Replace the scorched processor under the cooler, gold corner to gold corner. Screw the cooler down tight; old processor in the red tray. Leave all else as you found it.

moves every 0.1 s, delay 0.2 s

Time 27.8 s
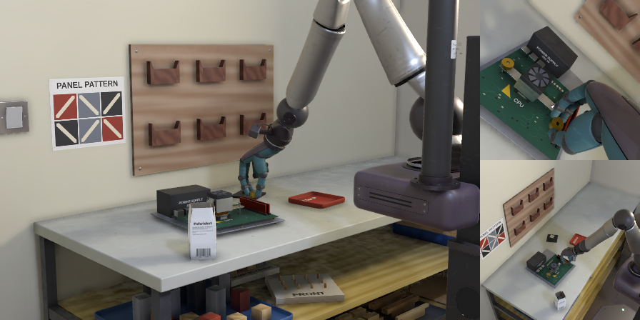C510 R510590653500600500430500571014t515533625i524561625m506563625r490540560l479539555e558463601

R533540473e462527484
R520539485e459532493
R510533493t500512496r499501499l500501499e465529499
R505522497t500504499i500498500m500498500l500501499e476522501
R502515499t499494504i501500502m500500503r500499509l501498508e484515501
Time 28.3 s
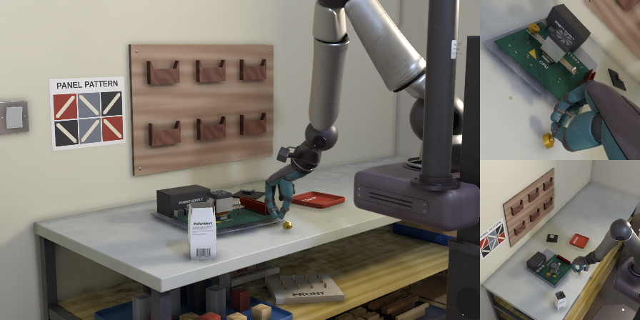C510 R524603641500600500430500571000t516544621i523556624m506556623r490541557l478541552e550468591

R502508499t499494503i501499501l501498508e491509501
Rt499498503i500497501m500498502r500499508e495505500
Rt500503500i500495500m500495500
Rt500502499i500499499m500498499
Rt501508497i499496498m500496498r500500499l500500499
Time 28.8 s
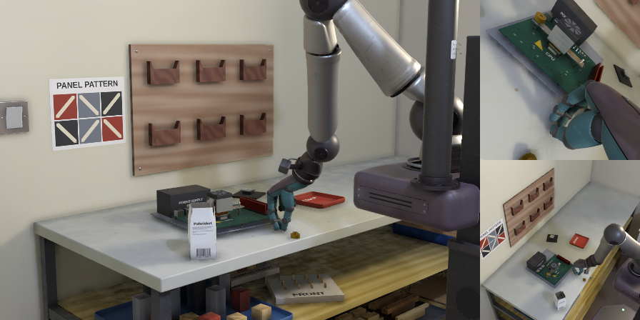C510 R525608640500600500430500571000t515540625i524554626m506555626r490540566l479539559e543474591

Rt501512496i498495498m500494497r500500497l500500497
R501497500t501508497i499496499m500497498r500500498l500500498
R501493500t500497500i500505500m500505500
R502487498502500498500t500485501i502514501m500515501r500500502l500500502
R503481495505499495500t500481501i501513500m500517501
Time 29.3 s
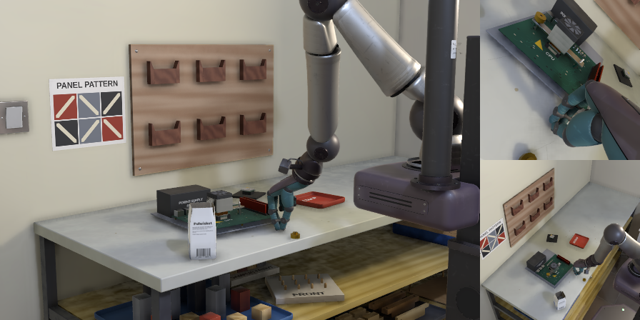C510 R525607640500600500430500571000t515544623i523552625m506552624r490540564l478539557e543474591

R504480490509499492500i500512500
R505484486512498489500
R505489485512498488500
R504493487511499489500
R503495491508499492500
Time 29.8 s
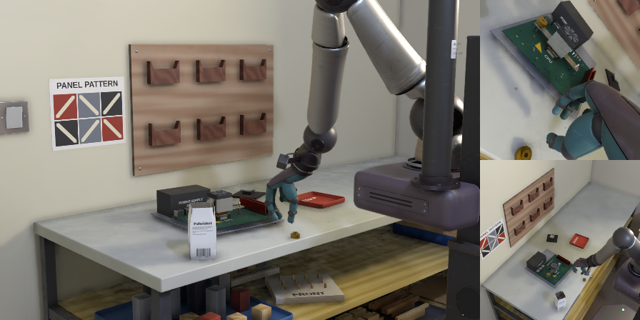C510 R526601638509599510429500570029t515525624i524568625m506569625r490540566l478539559e548471579

hold
hold
hold
hold
hold
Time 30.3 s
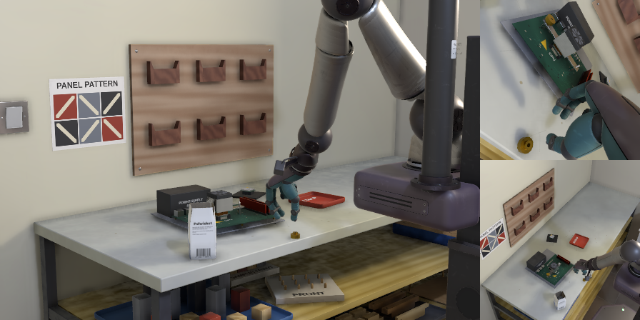C510 R527600635518597518428500570030t515525624i524569625m506569625r490540566l478539559e550475562

hold
Ri500501500
Rt500496501i500506502m500496498
Rt499485502i497518503m499483486
Rt500473501i495528501m499477470
Rt500469498i495529497m500480459
Rt501477497i494518496m501492468
Rt500488497i496508497m501499482
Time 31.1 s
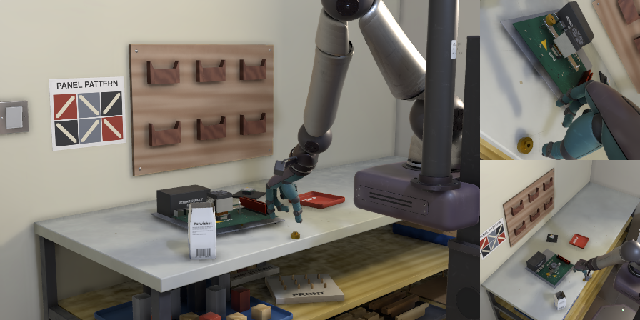C510 R527600635518597518428500570051t515505626i520593628m505548603r490540566l478539559e550476561

Rm500499492
Rm500499495
Rm500499497
hold
hold
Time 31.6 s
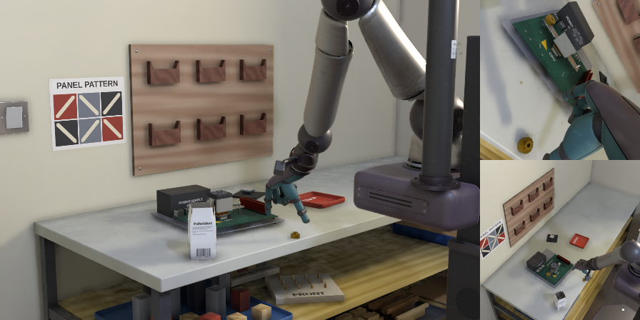C510 R527600635518597518428500570072t515488623i516605624m506543575r490540566l478539559e550476561

hold
Re501498502
Re501495507
Re502492513
Re502490516
Re503489519
Re503489521
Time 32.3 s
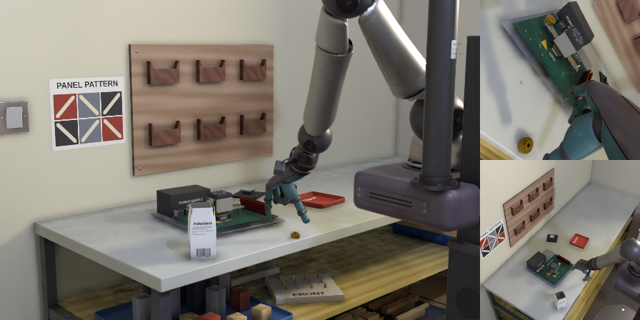C510 R527600635518597518428500570072t515488623i516605624m506543574r490540566l478539559e550474563

Re504488523
Re504488525
Re505488528
Re505488532
Re506488535
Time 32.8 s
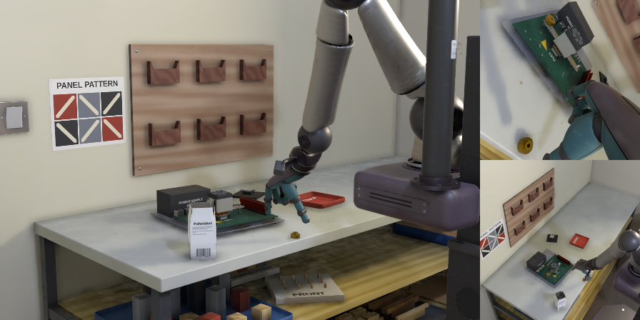C510 R527600635518597518428500570072t515488623i516605624m506543574r490540566l478539559e552470572

R501499499502500498500t500515502i499484502e504492525
R502500497505500496500t500516502i499482502e500500501
R503502493508500492500t500514501i500485501
R503503490512500489500t500509500i500490500
R503503488514500487500t500509500i500490500
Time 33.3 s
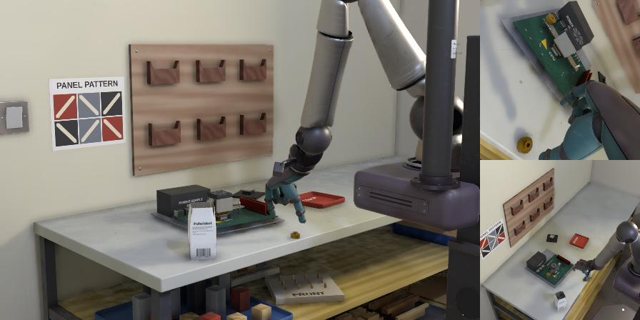C510 R527600635519596520428500570054t515499625i515592626m506543574r490540566l478539559e554466582

R503503487516500486500t500510500i500489500
R504504487516500485500t500509500i500489500
R505506487516500484500t500508500i500494500
R506506487516501483500t500508500i500496500
R506506486516501484500t500501499i500494499e485522486
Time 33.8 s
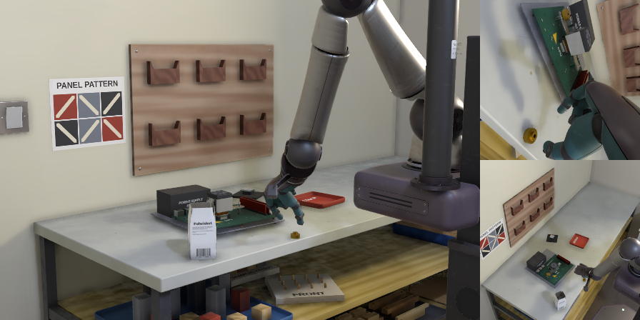C510 R529601631536585539428499569029t515515625i515574626m506543574r490540566l478539559e550474564

R506506487515501485500t500502499i500498499e486523485
R506505488513500487500t500503499i500496499e488522485
R504504491510500490500t501509499i501493499m500500498r500501499l501500499e490518490
R503502495t500501500i500501500m500501500r500500501l501500500e494511494
Rt500500501r500500501e497505498
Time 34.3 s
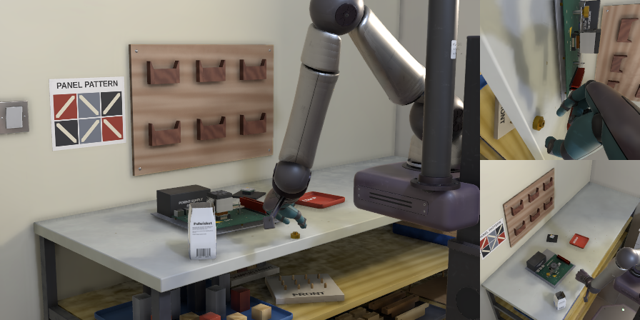C510 R531602626552566554428499570020t515521624i515569625m506543574r490540566l478539559e545482559

Ri499505501
R501500500500500499500m500500501
hold
hold
R501499501
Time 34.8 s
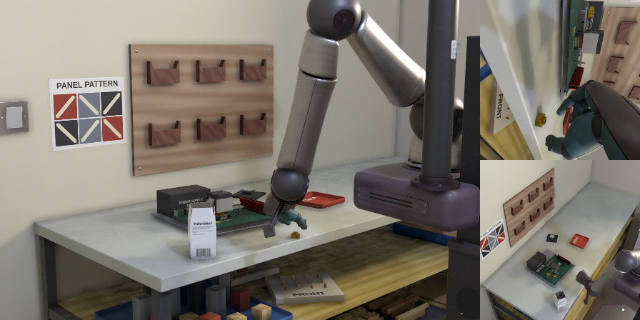C510 R532603626555562557428500570020t515522625i515572626m506544574r490540566l479539559e544485557

hold
R501502501
R501505501
R501510500
R501514500
R501515500
R501513500
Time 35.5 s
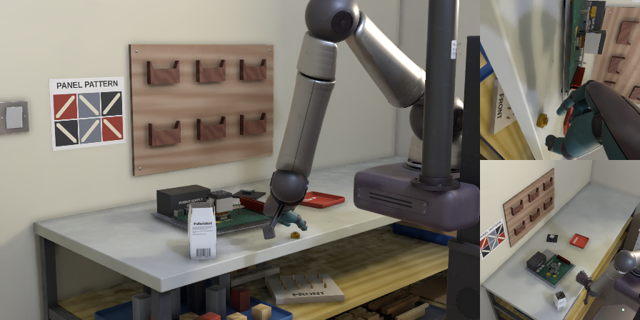C510 R532604626555561557428500570020t515522625i515572626m506544574r490540566l479539559e543486557

hold
hold
hold
R501500501
hold
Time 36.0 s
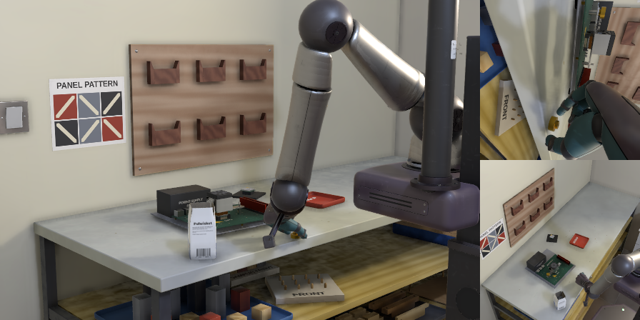C510 R532609626555561557428500570020t515522625i515572626m506544574r490540566l479539559e540490556

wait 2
Rt500507500i500494500
hold
Rt500507500i500494500
Rt500506500i501494500
Rt500505500i501494500
Rt500502499i500497499
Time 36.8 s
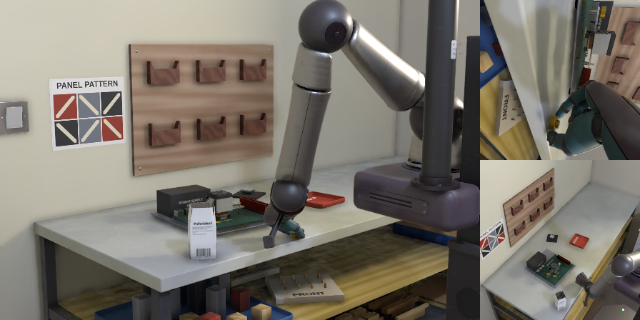C510 R532609626555561557428500570011t515529625i515566626m506544574r490540566l479539559e540491556

Rt500506498i500494498m500500499r500500499l500500499
Rt501510497i501491497m500500497r500500497l500500497
Rt501510497
R501496500t501510497m500500497r500500497e503498497
R501492500499500501500i501491498m500500497r500500497l501501498
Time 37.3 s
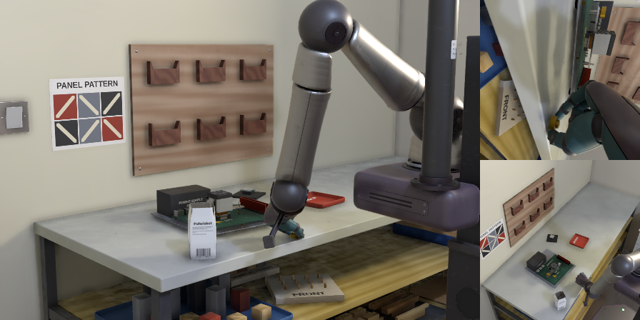C510 R532609626555561557428500570008t515531625i515563625m506544573r490540565l479539558e540491556

R501489504495500505500m500500497l501501498
R502489508490500510500m500500497r500500497l501501498
R503491512486500514500m500500497r500500497l500500498
R503493514484500516500
R503495515483500517500t500508498m500500497r500501497l500500498e513485500
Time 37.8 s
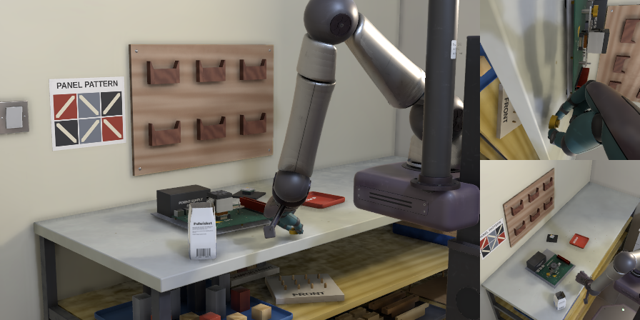C510 R531606627551568553428500570007t516532624i515564626m506544568r490540560l479540554e542487557

R503496515482500518500e511491497
R506497514483500516500m500500497l500501498e506487512
R507498512484501515500e501477543
R507498512484501514500m500501498r499501499
R504498513483500516500
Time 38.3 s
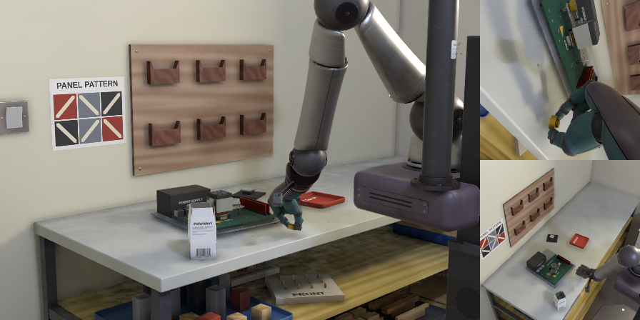C510 R532605632533588535428499569007t515532624i515564626m507544564r490541557l479541552e547480559

R503498515482499517500
R502498515482499519500r500502499l500501500
R503497515481500519500
R503497515481500519500
R504497515481500519500
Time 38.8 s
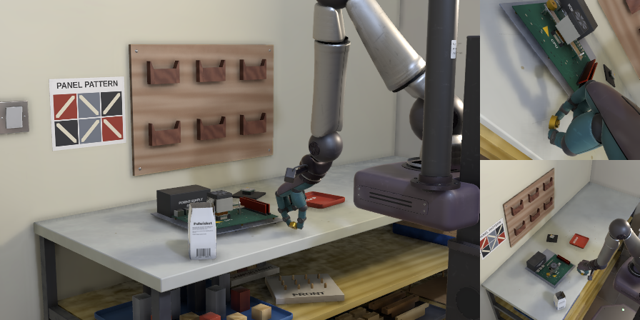C510 R533605637513598513428500570008t515532624i515564626m507545563r490542556l478542551e549469592

R504498515481500519500
R504500514482500518500
R504503510486500514500
R503506507491499509500
R503506504
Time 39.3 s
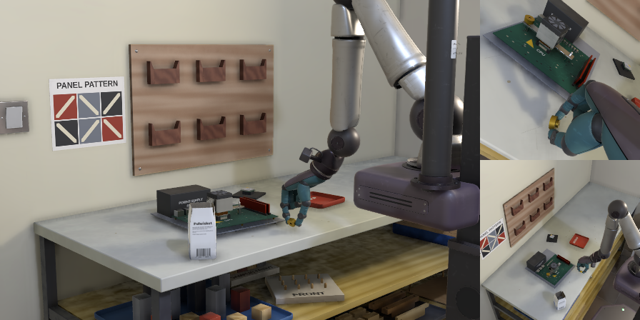C510 R533605642488599488429500570008t515532624i515564626m507545563r490543556l478542551e563467625

R502505502
R503503502
R503502502
R504501502
R503501502
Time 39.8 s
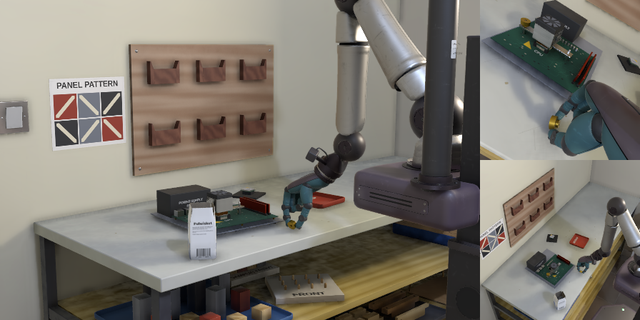C510 R533607643483597483428500570008t515532624i515564626m507545563r490543556l478542551e567470636

hold
hold
hold
R502500501497500503500
R503500501494500506500
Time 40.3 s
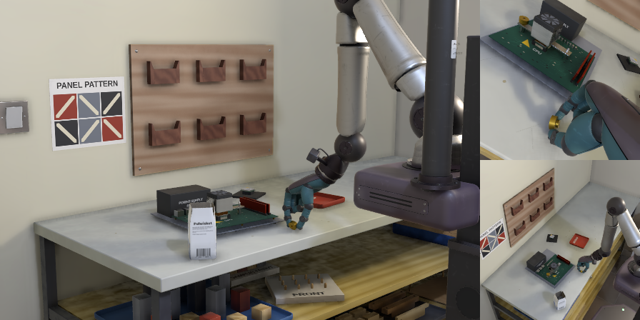C510 R534607644483597483428500570008t515532624i515564626m507545563r490543556l478542551e567471637

R504500502491500509500
R505500503489500511500
R505501503487500512500
R504501503487500513500
R504502502488500512500
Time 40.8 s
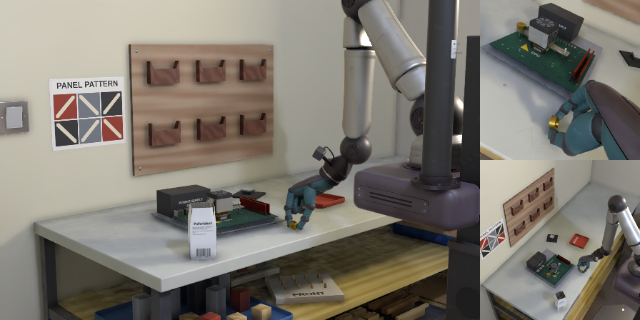C510 R534608645474593474428500570008t515532624i515564626m507545563r490543556l478542551e572473644

R503501502489500511500
hold
R502500501496500504500
hold
hold
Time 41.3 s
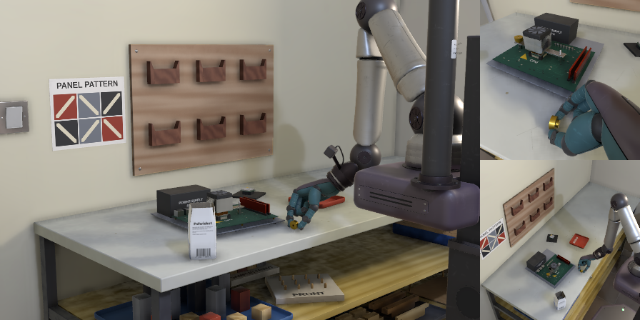C510 R535608645462584461428500570008t515532624i515564626m507545563r490543556l478542551e583480656

hold
R501499499
hold
Rt501504499i501495499
Rt500501500i500499500
Rt500498500i500502500
Rt500496500i500504500
Rt500490499i500510499m500500502r500499502l500499501
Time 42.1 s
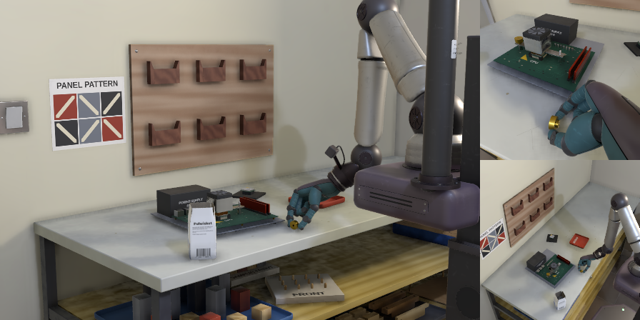C510 R535608645461583460428500570009t515531624i515564626m507545563r490543556l478542551e584480657

Rt500491500m500498506r500496503l501498505
Rt500494500i500505500m500498507r500499505l500499503
Rm500499508r500499504l501498505
R500499499502500498500i500499500m500500506r500501505l501499504
R500498499506500495500r500499505
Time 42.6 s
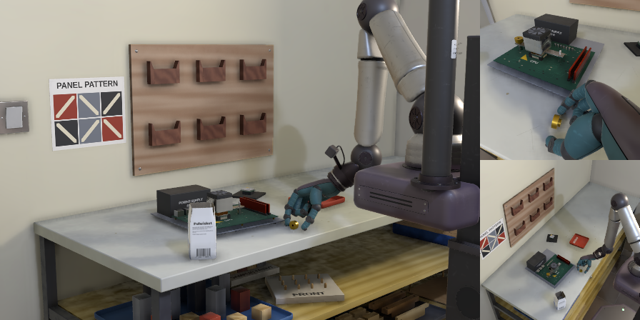C510 R535608645461583460428500570023t515521624i515574625m507543568r490540559l478540554e584480657

R499497498510500490500l500500502
R498496497514500486500r500500502l500500502
R497496496517500484500r500500501
R497496495518500483500
R497496495518500482500
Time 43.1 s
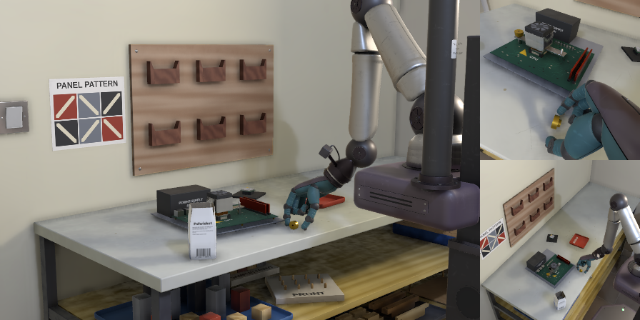C510 R535607645471591469428500570023t515521624i515573625m507543574r490540565l479539559e579476651

R497496496519500482500
R497497496519500482500
R497498496519500482500
R497499496519501482500
R497500496519501482500
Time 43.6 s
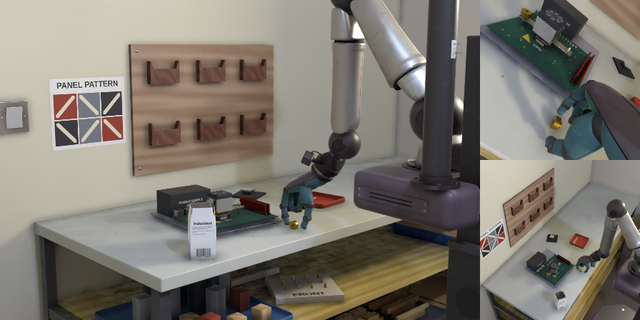C510 R534607644494600494428500569023t515521624i515573625m507543574r490540566l479539560e563468629

R498500496519500482500e463511417
R498500496519500482500e466518412
R498501496519500483500e469526405
R498501496519500483500e474536398
R497501496518500484500e481545396
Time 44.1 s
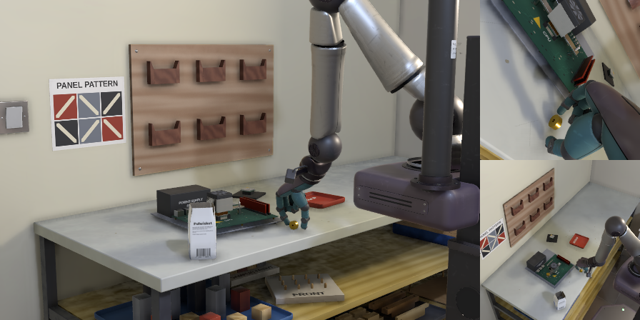C510 R534607644519596519428501570023t515521624i515573625m507543574r490540566l479539560e548470599

R497501497516500485500
R497500497514500488500e497555407
R496500498512500489500e502551425
R496501498513500489500e501533457
R497502498513500488500e497516488
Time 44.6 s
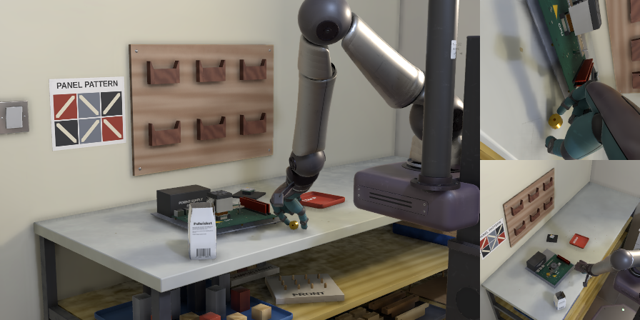C510 R533607644538584539428500570023t515521624i515573625m507543574r490540566l479539560e540487561

R499503498514500487500
R501503498513501487500
R502502498510501489500
hold
hold
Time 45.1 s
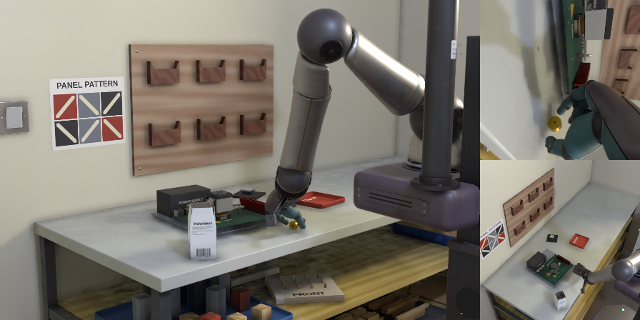C510 R532607643550568553428499570023t515521624i515573625m507543574r490540566l479539560e539495552

hold
R501500500
hold
R500500501500499500500t500505500i500495500
R499501502501498499500
R499501503i500495500
R499501503t500504500i500495500
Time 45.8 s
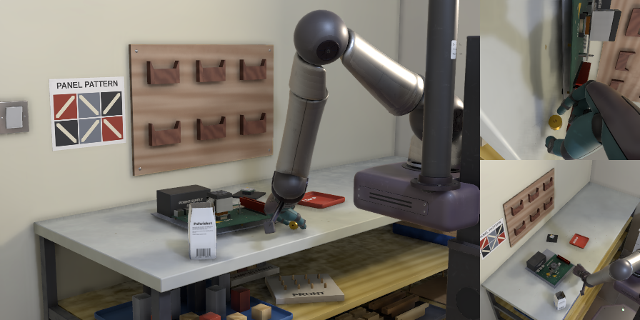C510 R532608643554564555429500570021t515522624i515572625m507543574r490540566l479539560e538496554

R500500502501499500500t500504500i500495500
Ri500495500
Rt500504500i500495500
R501500500t500504500i500495500
Rt500499500i500498500
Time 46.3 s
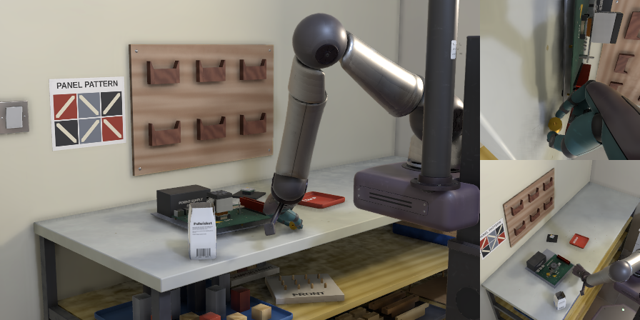C510 R532608644553563557427500569011t515528624i515564625m507543574r490540566l479539560e537497553

Rt500504499i501495498l500500499
R501499500t501509498i502491497m500500497r500500497l500500497
R501495500498500501500i501493497l501500497
R502493501496500504500t501510497i501493498m500500497r500500497
R502492502491500509500i501492498m500500497r500500497l501501498e509489496
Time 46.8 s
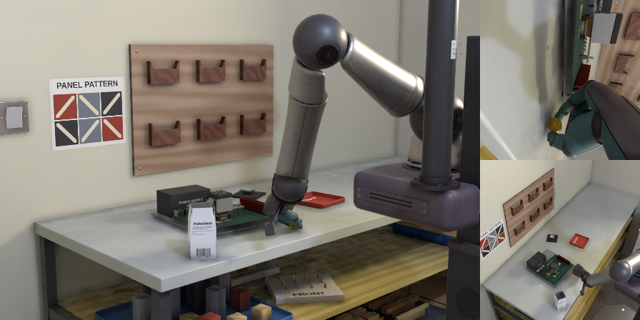C510 R532608644553563557427500568009t515529624i516561625m507543574r490540566l479539559e537497553

R502494503488500512500m500500497l501500498
R502495502486500513500t501508498m500500497r500500497l500500498e510498487
R504496502487500512500m500500497r500500497l500500498e506494497
R506498502487501511500
R507499502485501513500m500500497r500501497l500501498
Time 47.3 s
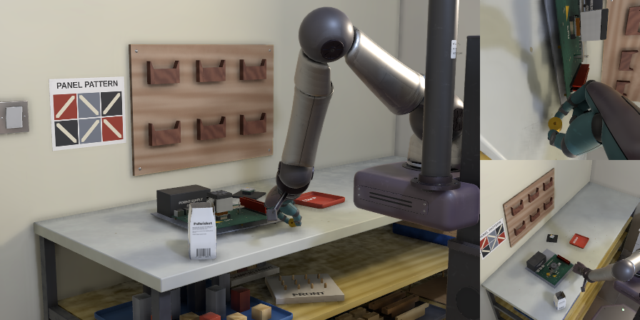C510 R531606644545574549427499568007t515530624i516562625m507544568r490540561l479540555e540494551

R505499502483501515500
R503498503482500517500
R500497503482499518500m500501498r499501499l500501498
R501497502482499518500
R502497502483499518500
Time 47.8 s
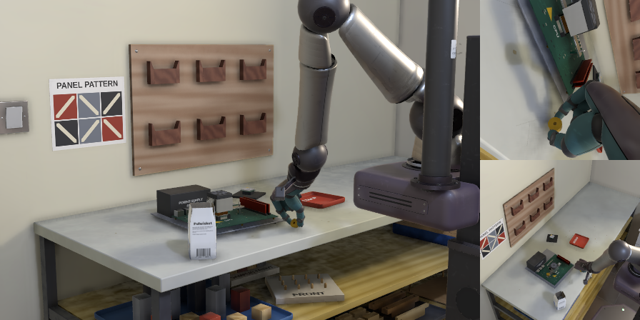C510 R533606645532589532428501569008t515530624i516562625m507544565r490541557l479541552e541479574

R503497503482499518500r500502499
R503498503482500517500
R504498503482500517500
R504499503482500517500
R504499503482500517500
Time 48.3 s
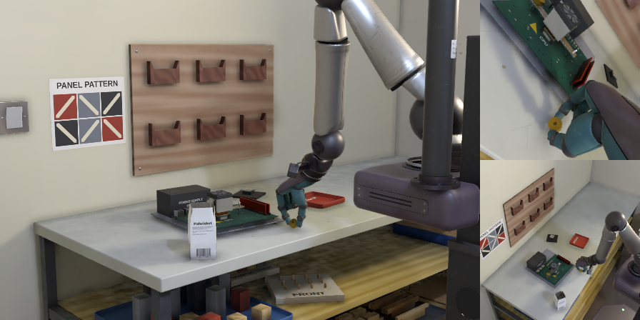C510 R533606645509599509427500569008t515530624i516562625m507545563r490543556l478542551e552468609

R504500503482500517500
R505500503482500517500
R505501503482499517500
R505501503482499517500
R504501503482500517500
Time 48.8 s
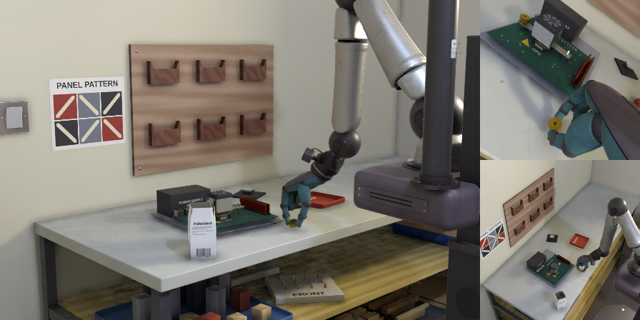C510 R533606645488599488427500569008t515530624i516562625m507545563r490543556l478542551e567469635

R504502503482500517500
R504503502484500515500
R503505501489500511500
R502506500
hold
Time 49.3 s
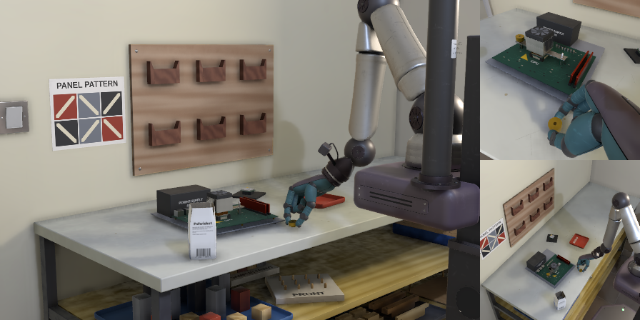C510 R533607646465586463427500569008t515530624i516562625m507545563r490543556l478542551e585477655

hold
hold
hold
hold
hold
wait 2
